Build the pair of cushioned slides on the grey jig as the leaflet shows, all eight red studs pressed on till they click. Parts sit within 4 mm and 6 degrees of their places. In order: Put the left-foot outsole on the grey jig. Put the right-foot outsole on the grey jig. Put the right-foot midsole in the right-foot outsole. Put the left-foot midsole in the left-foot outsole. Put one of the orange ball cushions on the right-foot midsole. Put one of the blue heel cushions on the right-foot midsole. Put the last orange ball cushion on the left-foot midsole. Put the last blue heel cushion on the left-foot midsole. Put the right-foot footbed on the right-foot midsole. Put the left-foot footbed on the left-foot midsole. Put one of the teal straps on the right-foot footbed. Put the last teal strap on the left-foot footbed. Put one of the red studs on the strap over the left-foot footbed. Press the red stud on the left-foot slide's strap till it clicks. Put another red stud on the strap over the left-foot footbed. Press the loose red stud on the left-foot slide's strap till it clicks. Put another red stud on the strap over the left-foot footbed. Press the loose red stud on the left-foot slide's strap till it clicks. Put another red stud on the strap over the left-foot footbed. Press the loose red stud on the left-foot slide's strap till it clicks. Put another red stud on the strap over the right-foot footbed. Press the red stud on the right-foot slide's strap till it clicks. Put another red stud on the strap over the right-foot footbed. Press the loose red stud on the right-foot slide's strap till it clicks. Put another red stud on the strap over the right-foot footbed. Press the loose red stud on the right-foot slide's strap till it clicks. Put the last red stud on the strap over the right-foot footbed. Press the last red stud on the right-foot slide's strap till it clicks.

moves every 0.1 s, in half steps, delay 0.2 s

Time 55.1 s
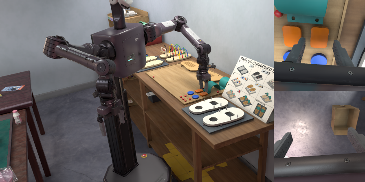C525 R452677531500600500565500576110e395586573 L591729709500600500534500406054e562620765

L496534502
L498528501
L498516501
L498504501499500498500
hold
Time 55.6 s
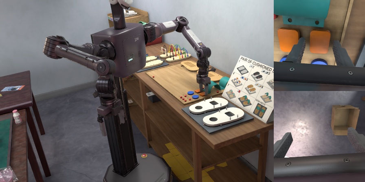C525 R452677531500600500565500576110e395586573 L591737709500600500534500406054e564622761

L498498501500500500482
hold
hold
hold
hold
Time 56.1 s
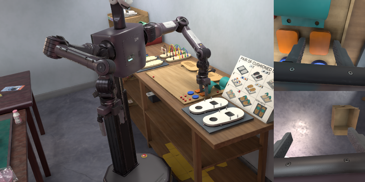C525 R452677531500600500565500576110e395586573 L591737709500600500534500406054e564622761

hold
hold
hold
L495474489500494500500
L494450470500486500500
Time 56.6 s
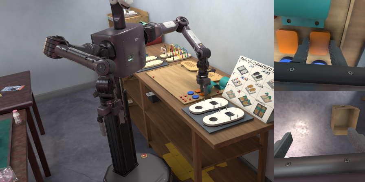C525 R452677531500600500565500576110e395586573 L591737709500600500534500406038e564622761

L492446432499466498500
L490454396500448500500
L501466376500438500500
L514476371500432500500
L524482374500430500500
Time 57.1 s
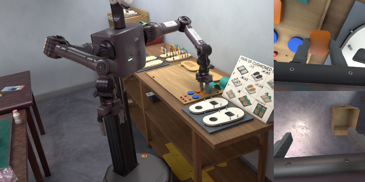C525 R452677531500600500565500576110e395586573 L591724684501600500570499429038e571620750

L534486376500430500500
L541490379498432501500
L547494382498432501500e512512372
L549498383499432498500e499512366
L549502383499432498500e487518356
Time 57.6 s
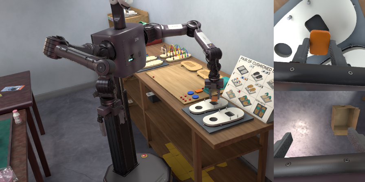C525 R452677531500600500565500576110e395586573 L600722653500600500598500481038e580623717

L543508394500440500500e468518358
L536512409499448498500e455516365
L523520441498466496500e457522401
L511530474499484498500e463530437
L506524498497494499500
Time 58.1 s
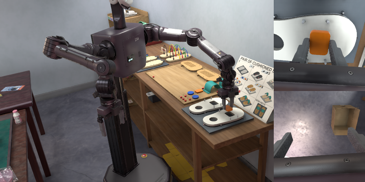C525 R452678530500600500565500576110e394586573 L611725626500600501595500531038e572627683

hold
L500500506
hold
hold
L498502505
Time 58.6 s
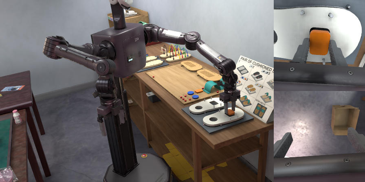C525 R452677531500600500565500576110e394586573 L612729625501600500594500534038e570630681

L499504507
L499504507501500502500
L498504505
L497508503500500500500
L497512503
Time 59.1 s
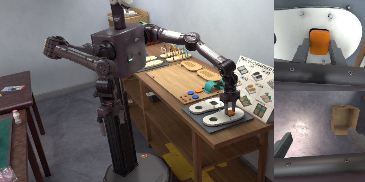C525 R452677531500600500565500576110e394586573 L612730625500600500594500534038e569631680

L498508505
L498502505500500500512
hold
hold
hold
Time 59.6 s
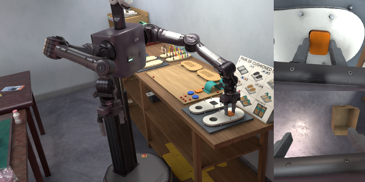C525 R452677530500600500565500576110e394586573 L612732625500600500594500534039e569632679

hold
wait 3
L497498508
hold
hold
hold
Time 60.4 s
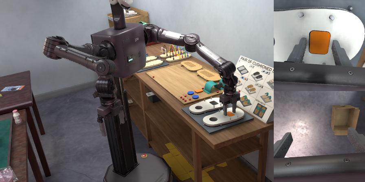C525 R452677530500600500565500576110e394586573 L611732625500600500594500534050e569632679

L494480511
L488462522500504500510
L477460550500510500500
L463470580500514500500
L454478599498518501500
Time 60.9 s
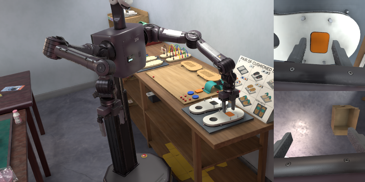C525 R452678530500600500565500576110e394586573 L609726630500600501595499530053e575627690

L448486610498522501500
L443492614501522502500
L441496615501522502500
L443500614501524502500
L444502616501524502500
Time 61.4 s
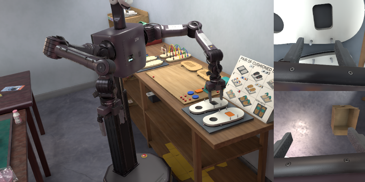C525 R452677531500600500565500576110e395586573 L595723660501600500599499512060e579622725

L444506616500522500500
L444510616500522500500
L447512613501520502500
L451516602501520502500
L462522576500514500500
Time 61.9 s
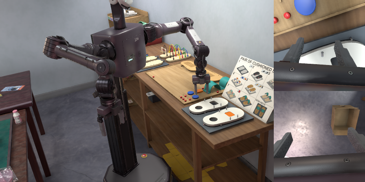C525 R452677531500600500565500576110e395586573 L579725694500600500599500488060e568622756

L477526544500508500500
L491518521
hold
hold
L498500501
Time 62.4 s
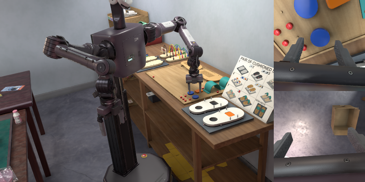C525 R452677531500600500565500576110e395586573 L575729702500600500598500483060e561622765

hold
L498512501
L499528498
L500534500502502499500
L502532499
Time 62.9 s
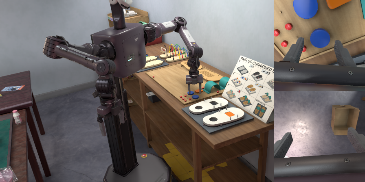C525 R452677531500600500565500576110e395586573 L575734702500600500598500483060e562623764

L500520500500500500500
hold
hold
L496498502500500500482
hold
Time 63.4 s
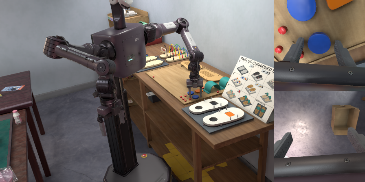C525 R452677531500600500565500576110e395586573 L575737702500600501598500482060e564624761

hold
hold
hold
hold
hold
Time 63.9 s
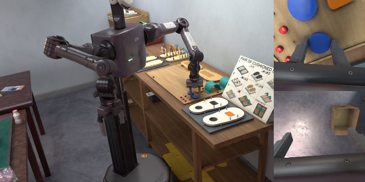C525 R452677531500600500565500576110e395586573 L575737702500600501598500482044e564624761

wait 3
L500500500
L502500499
hold
hold
L500474489
L501450471
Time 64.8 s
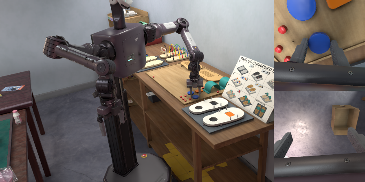C525 R452677531500600500565500576110e395586573 L575737702500600501598500482044e565624761

L507446437e530488462
L511454400e553490418
L515466377500500500500
L514476371
L514482371
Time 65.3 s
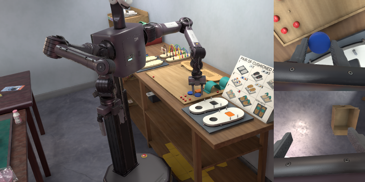C525 R452677531500600500565500576110e395586573 L578725677500600501598500482044e573622746

L512486372
L512490372497500499500e515504373
L512494372e503502371
L514498371e491504372
L515502373
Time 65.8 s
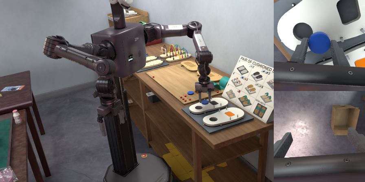C525 R452677531500600500565500576110e395585573 L582722641500600500598500482044e580623712

L512506383
L508514404
L506524441
L504532479
L504524498
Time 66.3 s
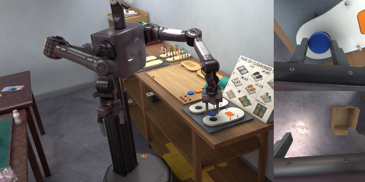C525 R452678530500600500565500576110e394586573 L584726615500600500598500482044e572627683

hold
hold
hold
L498500505498500501500
L499504507
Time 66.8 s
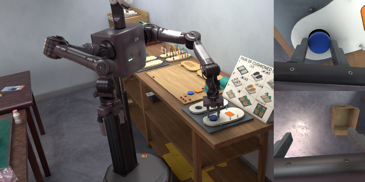C525 R452677531500600500565500576110e395586573 L585729615500600500598499482044e571629682

L500506506
L500506504
L499508503
L499512503
hold
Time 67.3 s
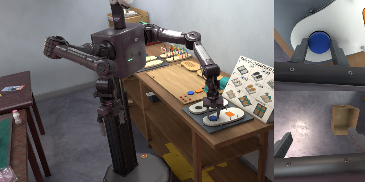C525 R452677531500600500565500576110e395586573 L585731615500600499598500482044e571630682

L500502504500500500512
hold
hold
L499498503
hold
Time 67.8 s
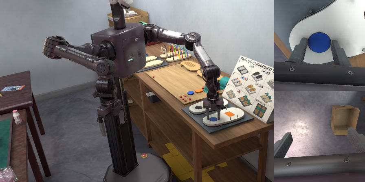C525 R452677530500600500565500576110e395586573 L585732615500600499598500482056e570631682

hold
L498482520500504500500
L498470544500512500500
L501470582500522500497
L501476614500530500500e536468600
L501482629500534500500e528468616
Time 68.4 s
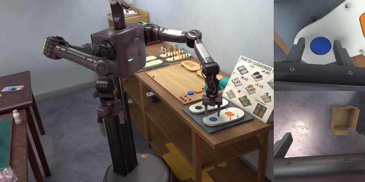C525 R452678530500600500565500576110e395586573 L585728625500600500596500473056e575627692

L499488634501536502500e516474619
L498492633501536502500e506478614
L498494633502536499500
L498496633502536499500
L499496634501536502500
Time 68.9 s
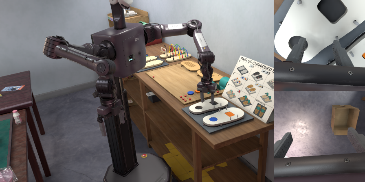C525 R452677531500600500565500576110e395586573 L585724664501600500580499440053e579620726

L501498634501536502500
L501500634500536500500
L498504633500538500500
L498506633502538499500
L500508627502534499500
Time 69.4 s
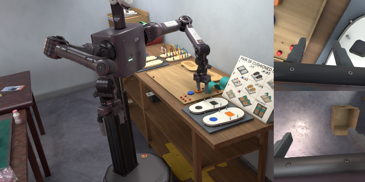C525 R452677531500600500565500576110e395586573 L585724697500600499557500418053e566620760

L500512617500532500500
L499518582500524500500
L500522548502514499500
L499516520
L500504506
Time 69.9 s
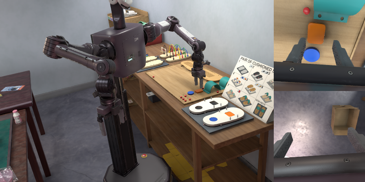C525 R452677531500600500565500576110e395586573 L585729723500600500535500406053e550622776

hold
L496498502
hold
hold
L498516501
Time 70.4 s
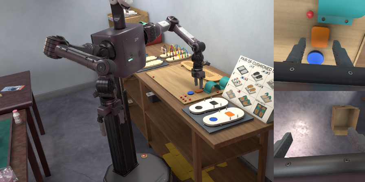C525 R452677531500600500565500576110e395586573 L585729724500600500535500406053e549622776

L497532499500502500500
L497534499
L500528500
L499516503
hold
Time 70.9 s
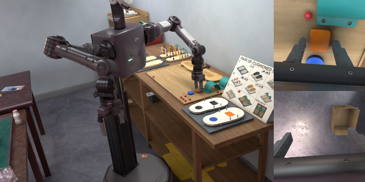C525 R452677531500600500565500576110e395586573 L585736724500600501534501406053e553622773

hold
L498498501500500500484
hold
hold
hold
hold
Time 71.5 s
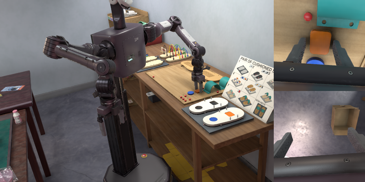C525 R452677531500600500565500576110e395586573 L585737723500600500534500406053e553622773

hold
hold
hold
L501472491498492501500
L504446477498482501500
L508444451499464498500
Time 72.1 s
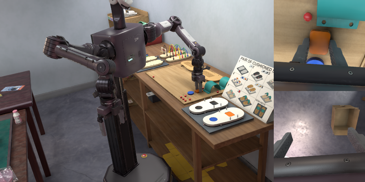C525 R452677531500600500565500576110e395586573 L585736723500600500535501406039e553621774

L514454427500444500500
L519466414500436500500
L520476412500434500500
L516484413500432500500
L515488414500432500500
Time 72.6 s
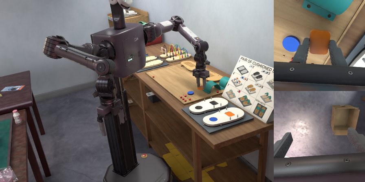C525 R452677531500600500565500576110e395586573 L589723703500600499576499435039e562620764

L516492413498432501500
L516494413498432501500
L516498413500432500500
L517502415500432500500
L516508422498438501500
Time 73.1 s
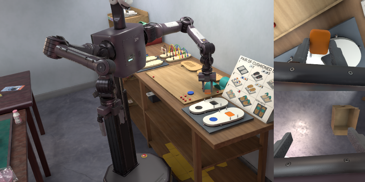C525 R452677531500600500565500576110e395586573 L594722681500600499599500488039e574621743

L514512434497448499500
L508524462499468498500e511510448
L503532486500486500500
L501522497
hold
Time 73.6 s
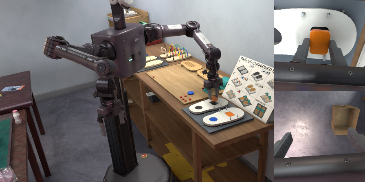C525 R452677530500600500565500576110e395586573 L597726664501600500594500533039e579625728

L499498503499500498500
L499498503
hold
hold
L499502503
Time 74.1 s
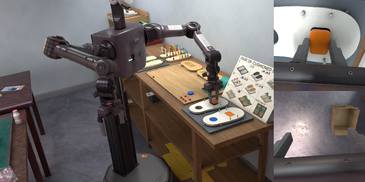C525 R452677531500600500565500576110e395586573 L598728664501600500594499534039e579625728

L499506503501498502500
L499512503
L499516503
L499512503
L499504503500500500512
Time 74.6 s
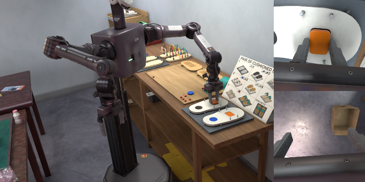C525 R452677531500600500565500576110e395586573 L598731664500600500594500535039e579626727

hold
hold
hold
hold
hold
hold
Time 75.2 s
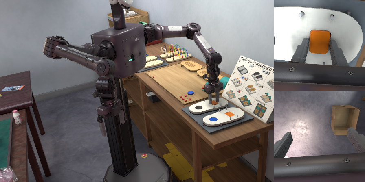C525 R452677531500600500565500576110e395586573 L598732664500600500594500535051e579627727

hold
L492482516
L482468535499500498509
L465468568
L451476598
L445484613
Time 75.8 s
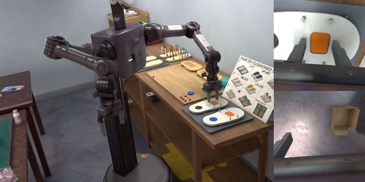C525 R452677530500600500565500576110e395586573 L594727672501600500594499535051e577624737

L440492617
L440498617
L441502615
L443508610
L450514598
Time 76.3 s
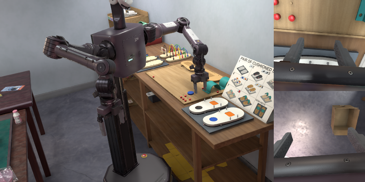C525 R452677531500600500565500576110e395586573 L579724700501600500594499535060e559622767

L464522571
L479526539
L492516516
hold
hold
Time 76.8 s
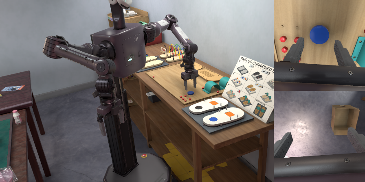C525 R452677531500600500565500576110e395586573 L569729719501600500594500535060e547619778

L498500501
L498502501
L500516500501502502500
L500530500
L500534500
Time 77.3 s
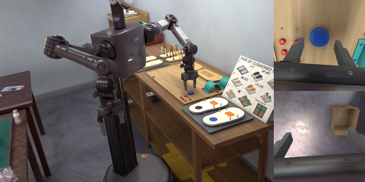C525 R452677531500600500565500576110e395586573 L569731719500600500594500534060e548619777

L500528500
L498516501
hold
hold
L499498503500500500483
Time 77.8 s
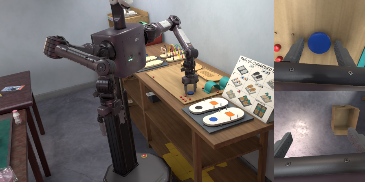C525 R452677531500600500565500576110e395586573 L570737719500600500594500534060e552620774

hold
hold
hold
hold
hold
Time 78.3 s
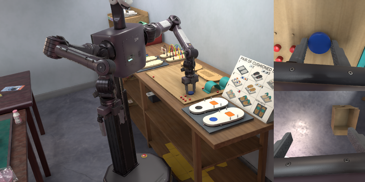C525 R452677531500600500565500576110e395586573 L570737719500600500594500534045e552620774

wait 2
L499474492
L499450477
L501444444
L500450411
L502462389e577512423
